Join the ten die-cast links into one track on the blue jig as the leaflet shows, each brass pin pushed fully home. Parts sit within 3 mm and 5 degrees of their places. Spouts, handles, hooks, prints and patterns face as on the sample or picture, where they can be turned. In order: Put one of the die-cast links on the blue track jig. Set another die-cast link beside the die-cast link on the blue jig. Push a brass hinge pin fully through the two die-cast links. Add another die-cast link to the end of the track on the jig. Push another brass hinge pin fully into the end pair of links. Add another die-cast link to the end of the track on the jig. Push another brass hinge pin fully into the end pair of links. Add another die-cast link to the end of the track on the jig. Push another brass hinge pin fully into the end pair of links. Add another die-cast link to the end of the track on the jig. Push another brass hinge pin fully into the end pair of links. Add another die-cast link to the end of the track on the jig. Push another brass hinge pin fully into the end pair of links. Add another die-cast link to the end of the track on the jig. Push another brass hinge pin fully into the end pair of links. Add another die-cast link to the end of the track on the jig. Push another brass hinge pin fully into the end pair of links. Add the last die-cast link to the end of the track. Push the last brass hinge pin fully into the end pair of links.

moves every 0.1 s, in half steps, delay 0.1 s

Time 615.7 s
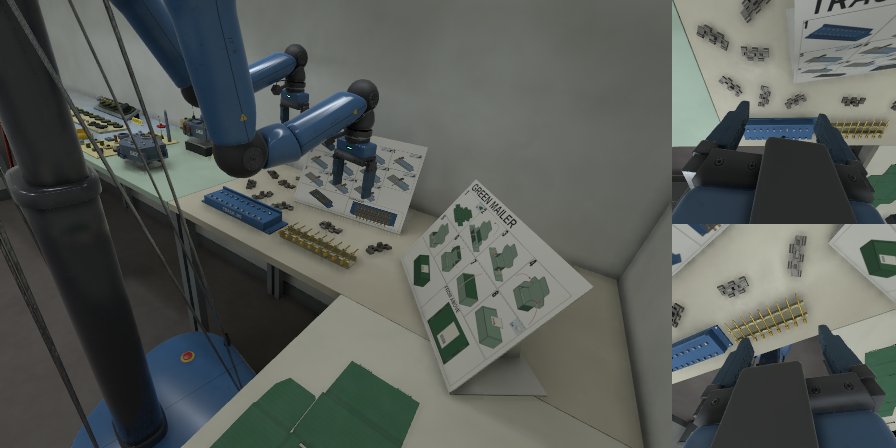C530 R517589449500600500571500429094e460552397 L468577538500600500571500429094e407542491

hold
B500499503
B499497512
B497495524
B495492535
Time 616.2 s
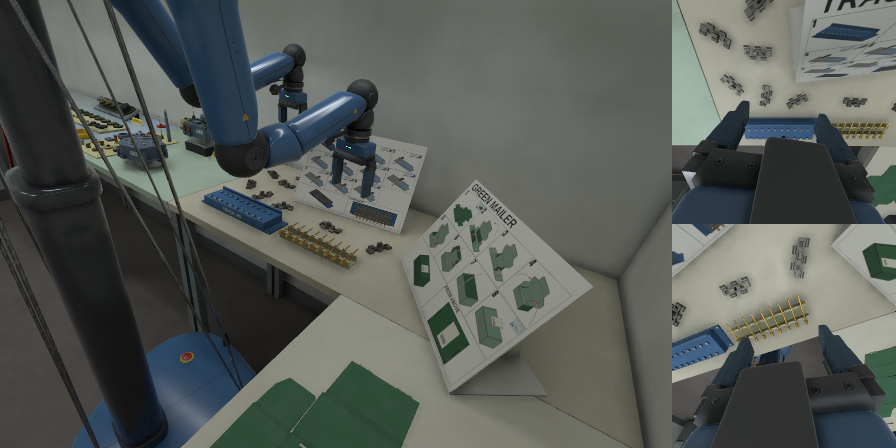C530 R516589451500600500572500431094e460552398 L465578539500600500572500431094e406542490

B494489545
B494487555
B493485562
B493484568
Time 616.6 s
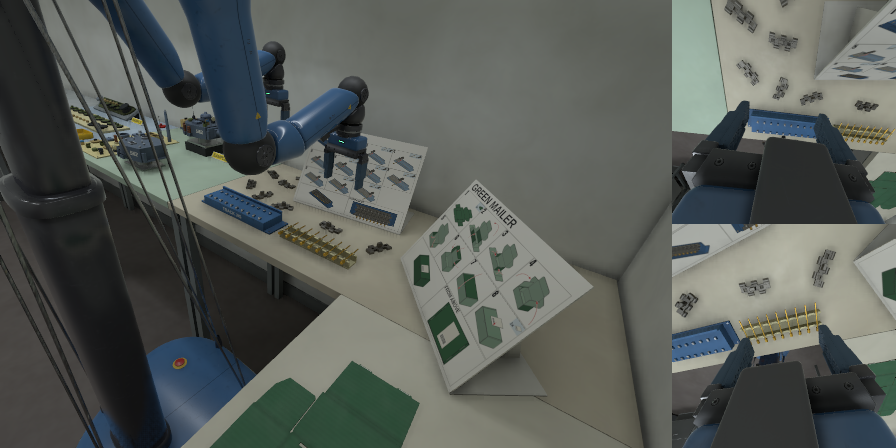C530 R510589463500600500582500443094e463552402 L446577542500600500582500443094e397542486

B492483572
B492483575
B492482575
B492482575
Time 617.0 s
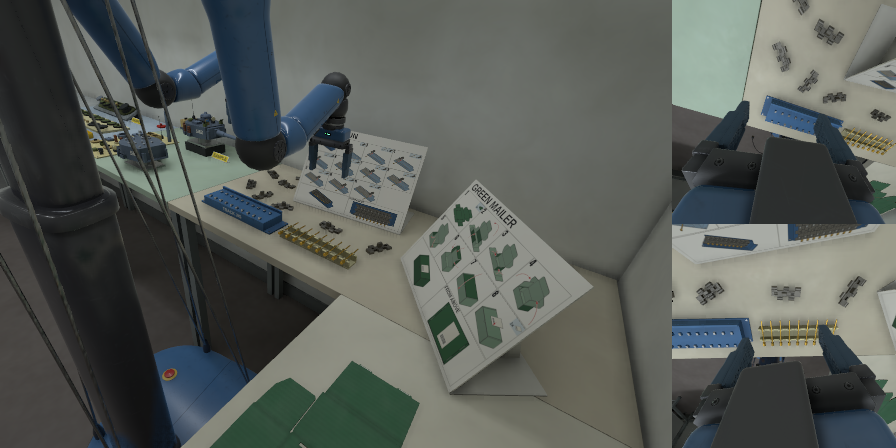C530 R499589480500600500593500462094e467552409 L419578542500600500593500462094e384542477

B492483571
B493485566
B494487558
B495489550
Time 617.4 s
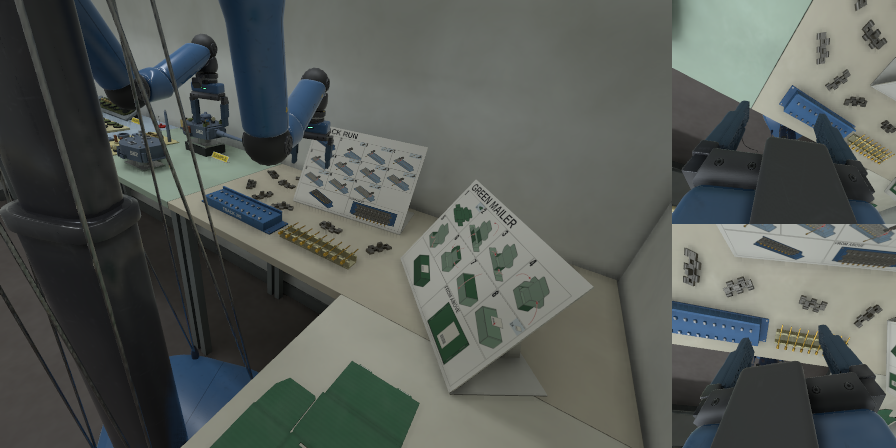C530 R485589493500600500599500483094e469552417 L394577537500600500599500483094e373542465

B495491541
B496493531
B498496519
hold
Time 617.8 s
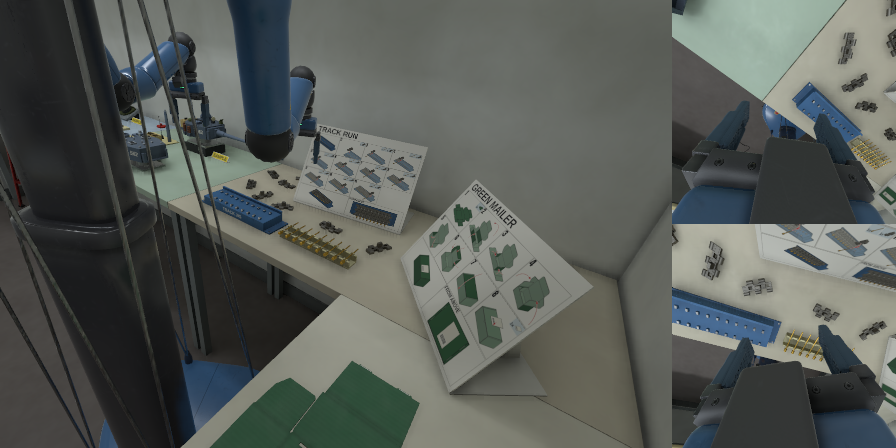C530 R476589498500600500600500495094e469552422 L380577532500600500600500495094e367542457

hold
hold
hold
hold
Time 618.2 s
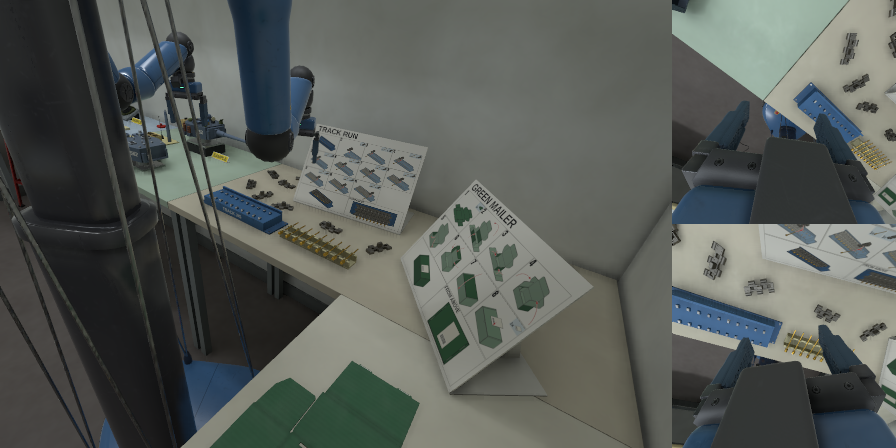C530 R476589499500600500600500495094e469552422 L380578532500600500600500495094e367542456

hold
hold
R500506500e500508500 L500506500e500508500
R500520500e500520500 L500520500e500520500
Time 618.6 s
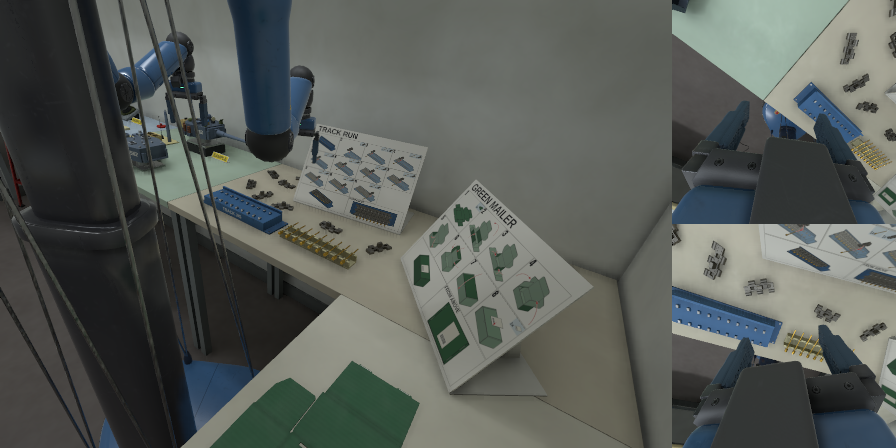C530 R476589499500600500600500495094e469552422 L380578531500600500600500495094e367542456

R500534500e500534500 L500534500e500534500
R500546500e500540498 L500546500e500542498
R500550500e500542498 L500552500e500542498
R500544500e500540498 L500544500e500540498
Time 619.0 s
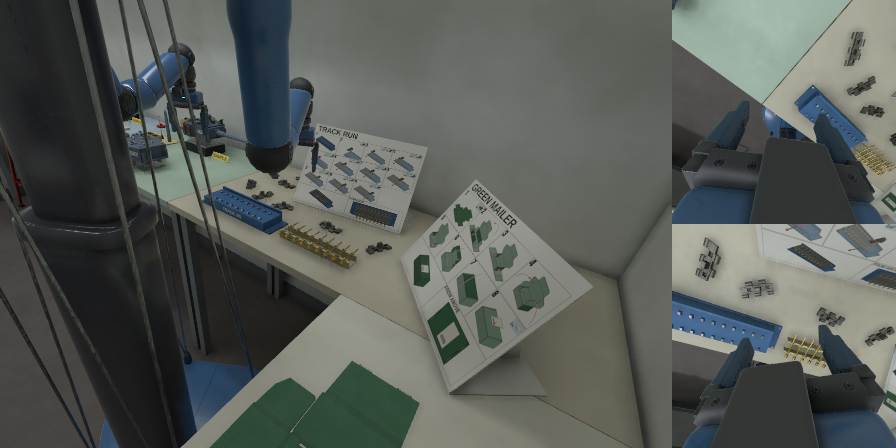C530 R476598499500600500600500495094e469559422 L380586531500600500600500495094e367549456

R500538500e500540500 L500538498e500540500
R500540498e500540500 L500538498e500540500
R500540500e500540500 L500540500e500540500
R500538500e500540500 L500538500e500540500
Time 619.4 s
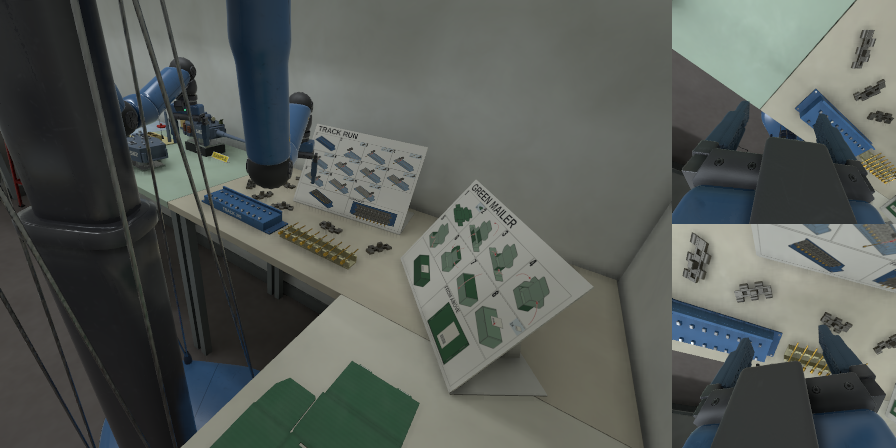C530 R476608499500600500600500495094e469568422 L380596531500600500600500495094e367558456

R500538500e500540500 L500538500e500540500
R500538500e500540500 L500538500e500540500
R500538500e500540500 L500538500e500540500
R500534498e500540500 L500534500e500540502
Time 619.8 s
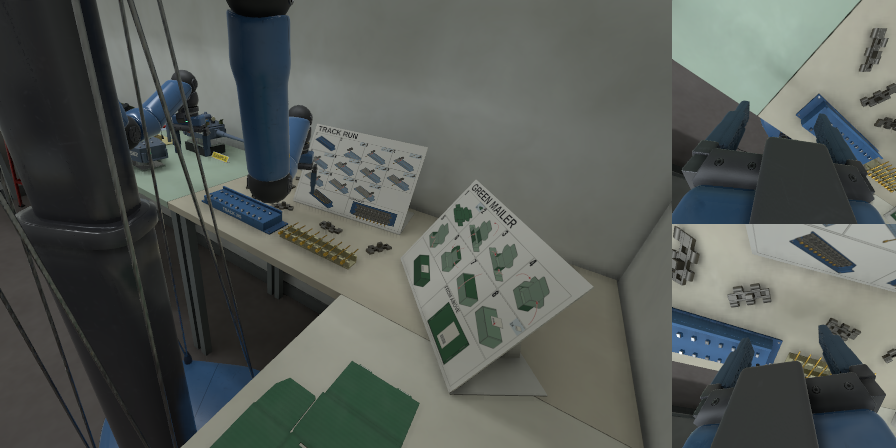C530 R476617499500600500600500495094e469577422 L380605531500600500600500495094e367567456

R500524498e500538502 L500524500e501536504
R500510500
hold
hold
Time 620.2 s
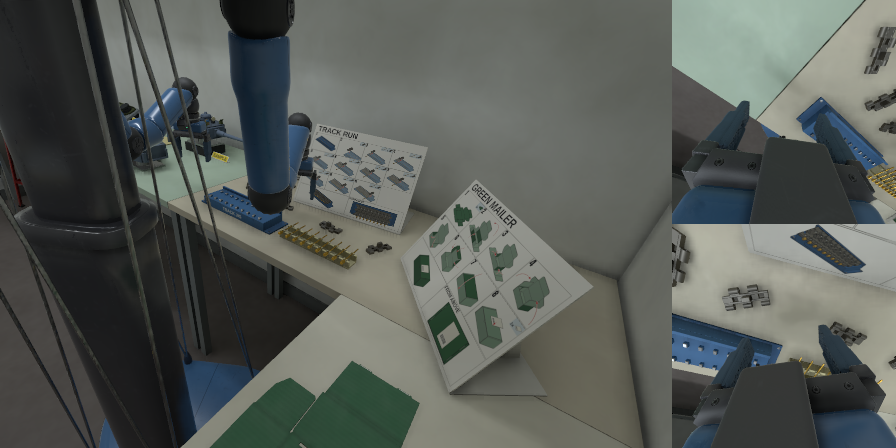C530 R476621499500600500600500495094e469584422 L380609532500600500600500495094e367574456

hold
L500502498
hold
B500500496
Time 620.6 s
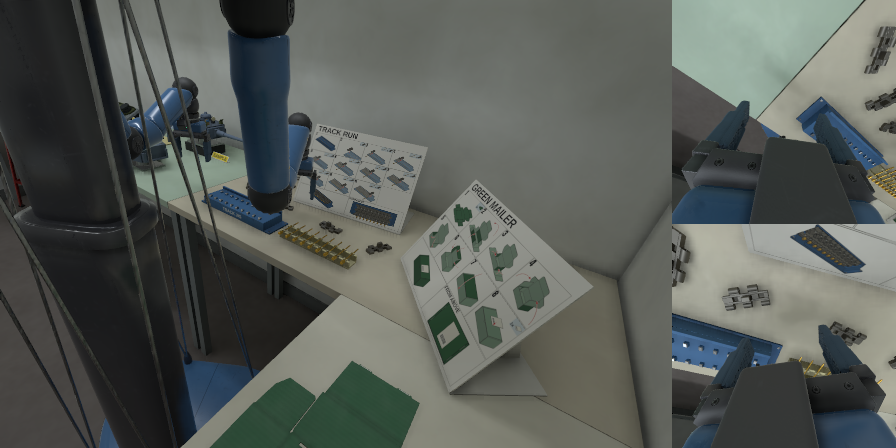C530 R476621499500600500600500495094e469584422 L380609531500600500600500495094e367573456

B501501492
B501501492
hold
hold
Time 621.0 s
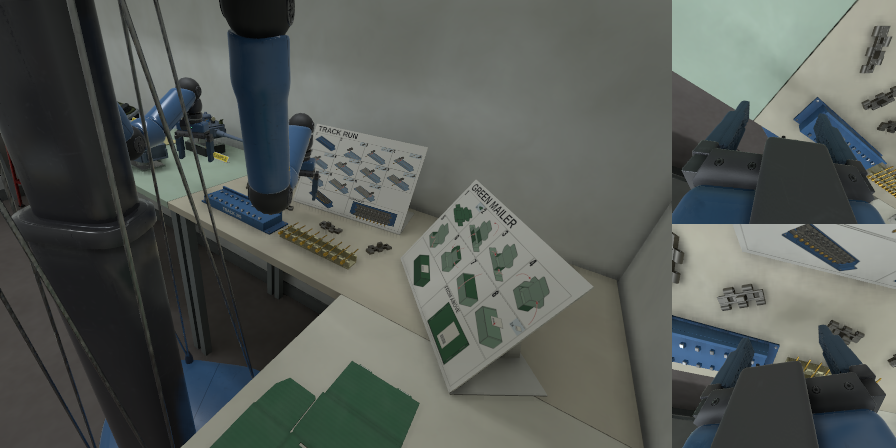C530 R478621498500600500600500493094e469584421 L382609532500600500600500493094e368574457

hold
hold
R506490491500502500460 L498506486500500500460
R519482480502502500460 L493516471500500500460
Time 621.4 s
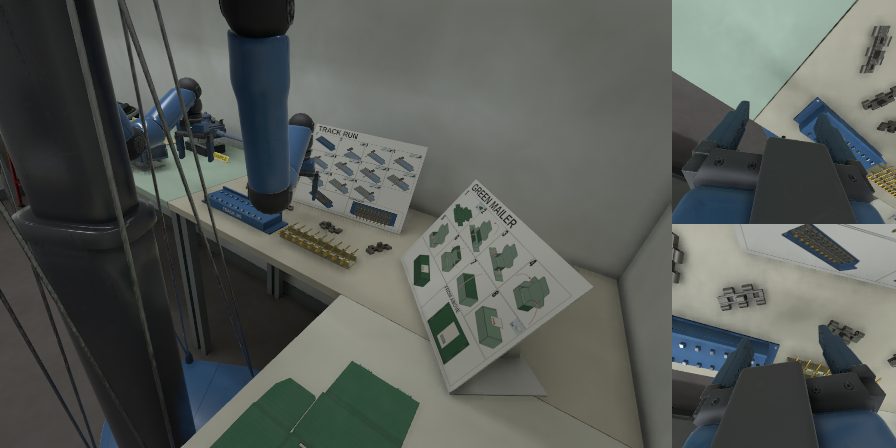C530 R478620498500600500600500493094e469584421 L382609532500600500600500493094e368574457

R538486461504504497460 L486530446500500500460
R555494443506508497500 L482540422500500500460
R570498435506510497460 L480540410500500500460
R578500433505510495460 L479538406500500500460
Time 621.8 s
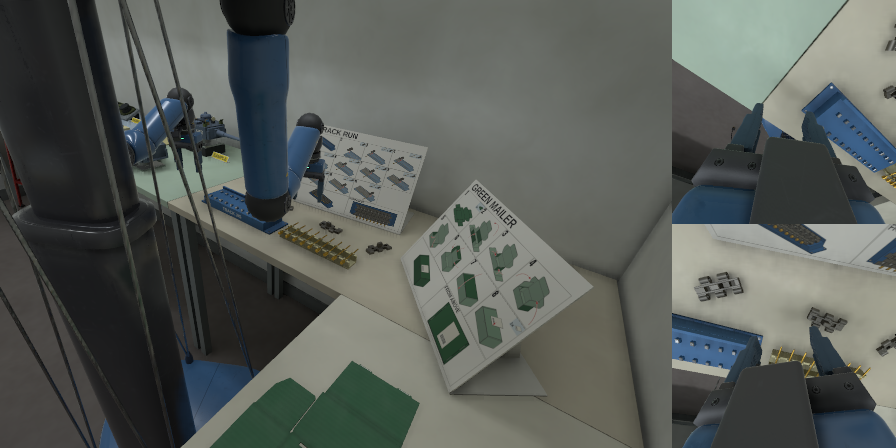C530 R488618488501600503599499488063e469585414 L379616519500600500600500493050e366579446

R582500437507510495472 L477536407
R585500442508510497500 L477532405
R588500448506510497500 L477526403
R591500453505510495500 L477520403
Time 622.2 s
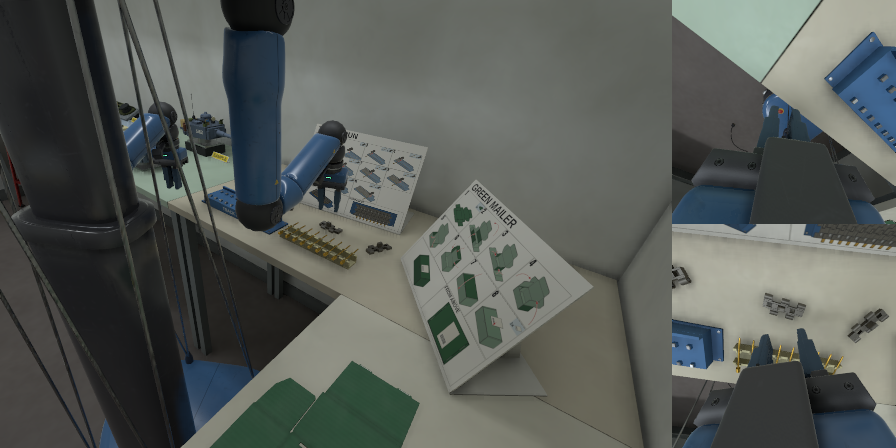C530 R506618474504600509598498481030e466585404 L374624497500600500600500493017e361585424

R597500460507510495500 L476516401
R602500466507510495500 L478510400
R604500477505510495500 L478502400
R605500487506510497500 L476498401
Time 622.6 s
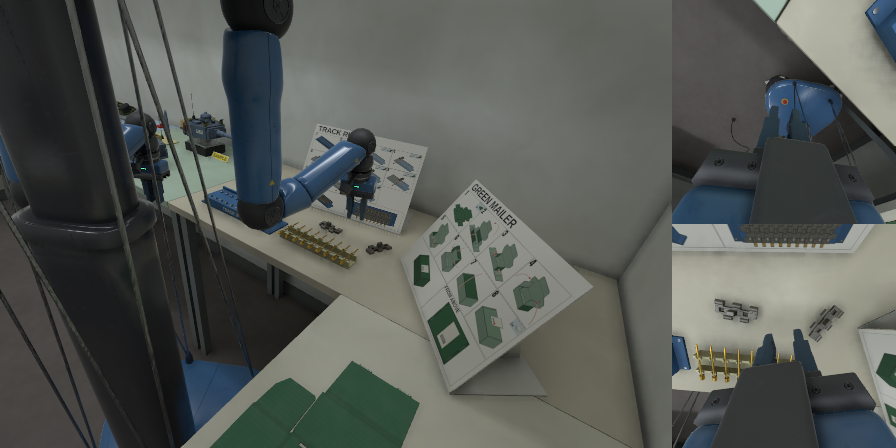C530 R527618466507599514596497473028e467585406 L369627475500600500600500493017e358584400

R607500497508510497500 L476492401
R607500505508510497500 L476486401
R606498514508512497500 L477482405
R603498522508510497500 L480478412
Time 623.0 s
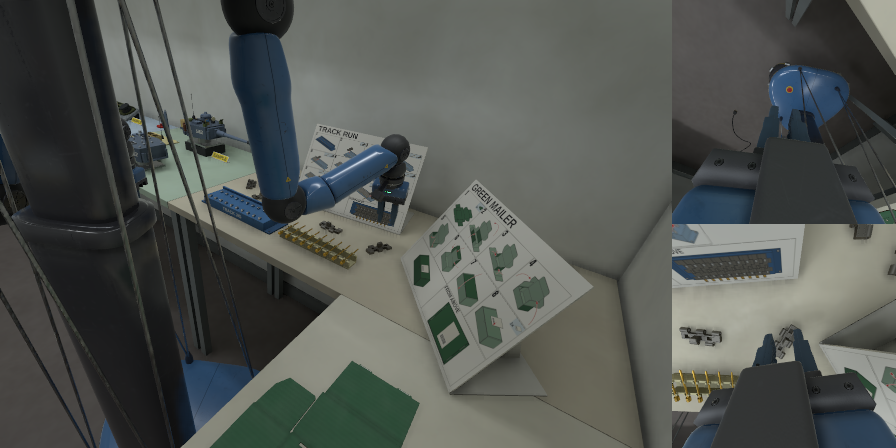C530 R551618466510598518594497466028e478584413 L363624453500600500600500493017e356577377

R601498533508510497500 L486482433
R599498541508510497500 L491488459
R596498548508510497500 L495494481
R593498555508510497500
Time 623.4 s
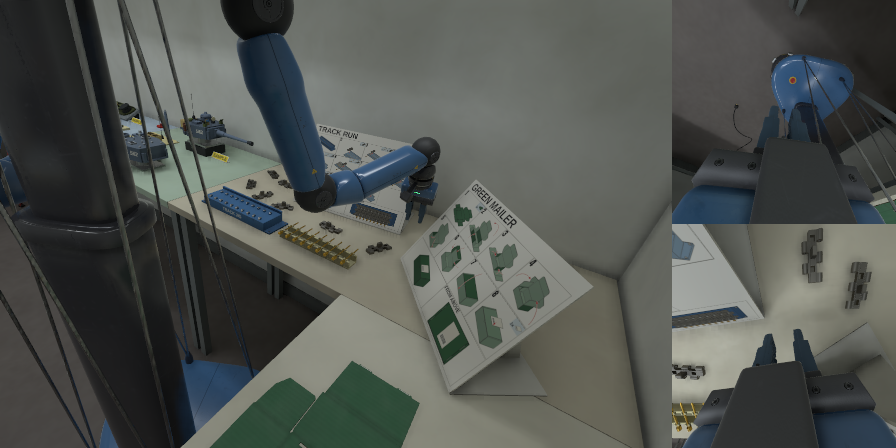C530 R573618473513596523591498458028e494580421 L361621440500600500600500493017e358568361

R590502559508510497500
R586510562508510499500
R576526560508510499500
R562540552508508497500
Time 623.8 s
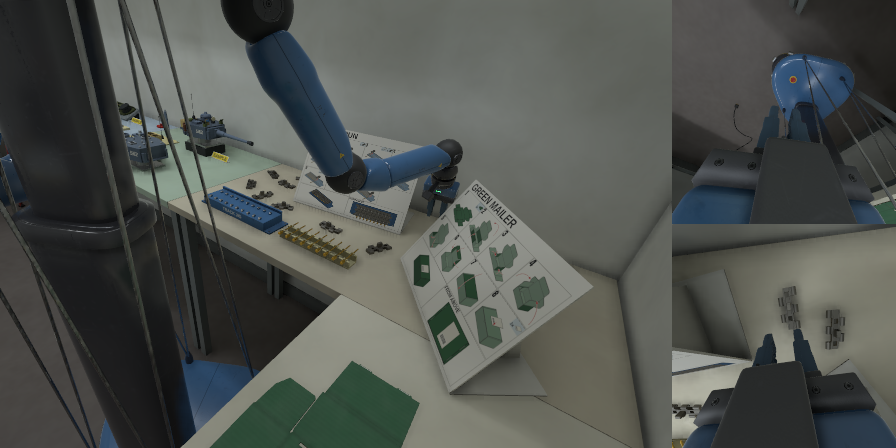C530 R592620485516595527587499451028e511570430 L360621440500600500600500493017e358568360

R539536534
R518524519502502500500
R504512509
hold
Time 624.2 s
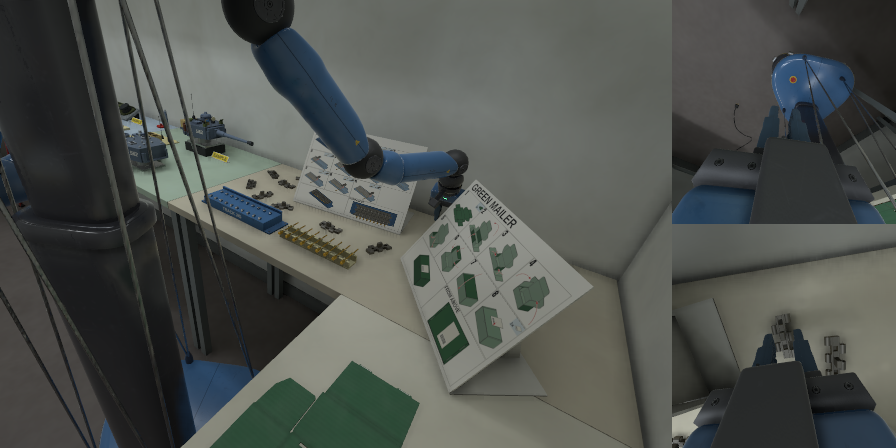C530 R600627492517594529586500449028e520562436 L361621440500600500600500493017e358568360

hold
hold
R498512500500498500500
R494524501
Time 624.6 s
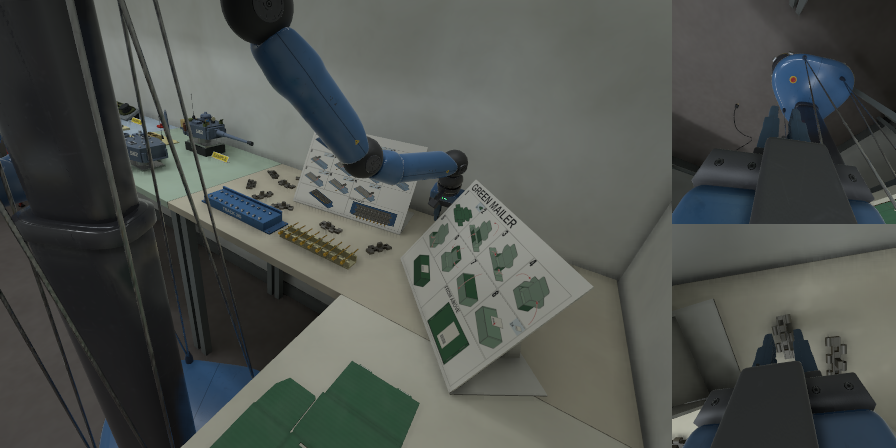C530 R600628492517594529586500449028e520562436 L360621440500600500600500493017e358568360

R494530501500498498500
R496530501
R498524500500498500500
R500514500
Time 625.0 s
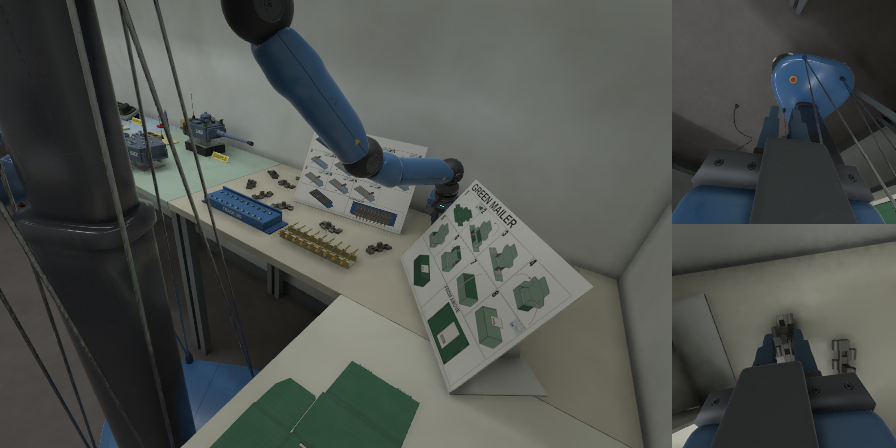C530 R599634492517594529587499450028e520562436 L360621440500600500600500493017e358568360

R500506500
hold
R500498500500500500472
R500498500
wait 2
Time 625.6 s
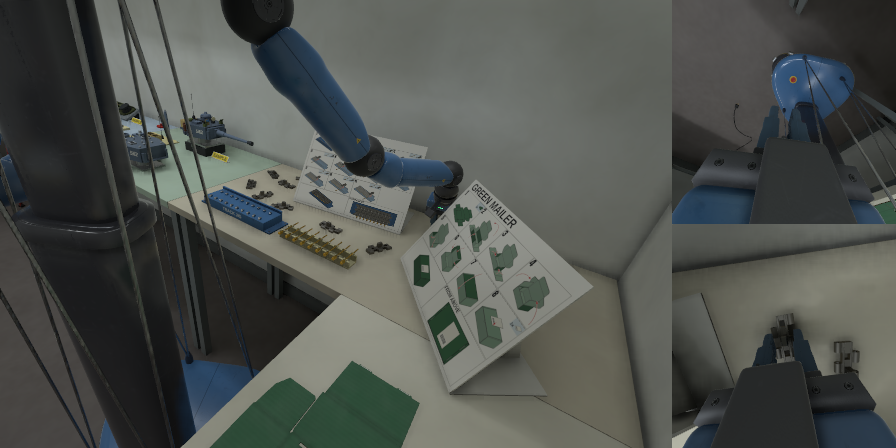C530 R599635492517594530587500451028e521561436 L360621440500600500600500493017e358568360

hold
hold
hold
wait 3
R498490498
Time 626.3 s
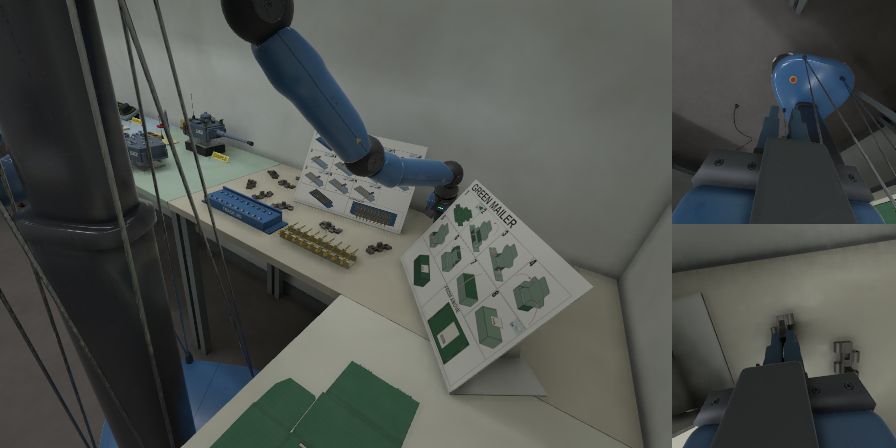C530 R599635492517594530587500451007e521561436 L360621440500600500600500493017e358568360

R495476497
R486458492
R471444483
R452438472
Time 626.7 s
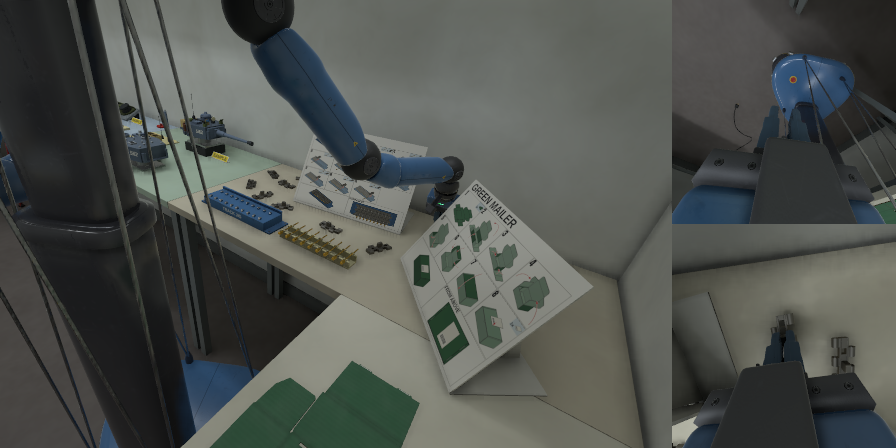C530 R597631491517594530587500451007e518564435 L361621440500600500600500493017e358568360

R436438463
R428440458
R426444458
R426460458
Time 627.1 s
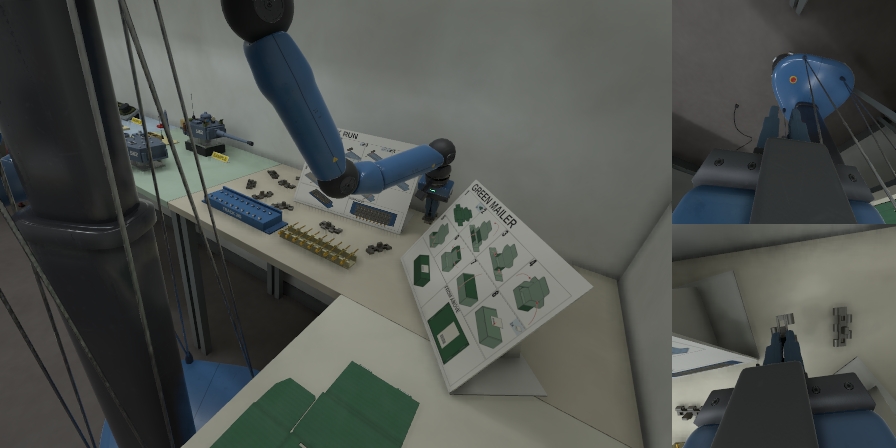C530 R584617484518594530587499450007e505574427 L360621440500600500600500493017e358568360

R424478461
R424494463
R427508468
R447524485
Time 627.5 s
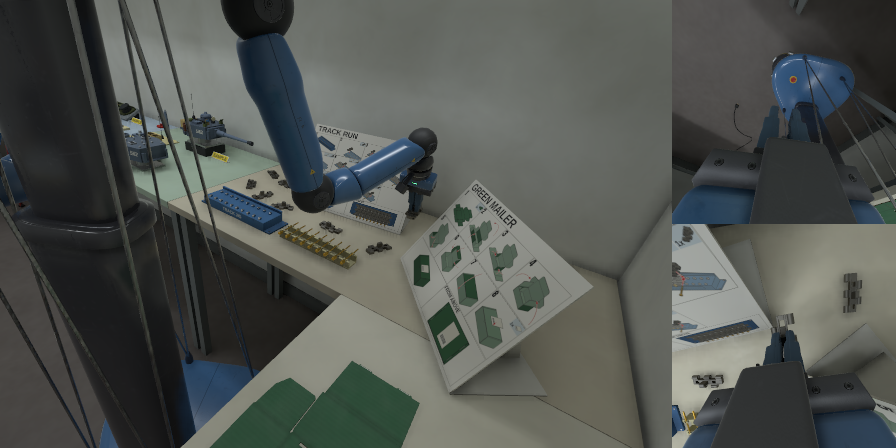C530 R568611475518594530587499450007e491581420 L360621440500600500600500493017e358568360

R472532505
R492528512
R501520508
R503510504
